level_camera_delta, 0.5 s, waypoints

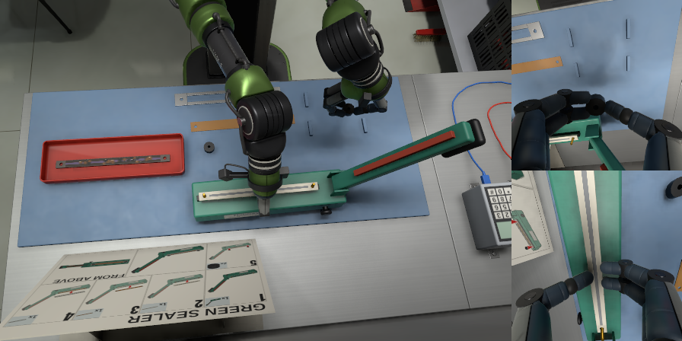R 60 815 227, 0 100 0, -11 0 99, 8, tips 0 -13 129, 12 13 131, -12 13 131. L 248 748 389, -1 100 1, 99 1 -13, 16, tips 0 18 129, 12 -16 130, -12 -15 130. Base. Camera 1756, 6 95 32, 100 -6 0

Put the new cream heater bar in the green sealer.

R500502500500500500492t500503499i500498499m500498499 L500500500500500500485t500492496i500507497m500505498 B500500500
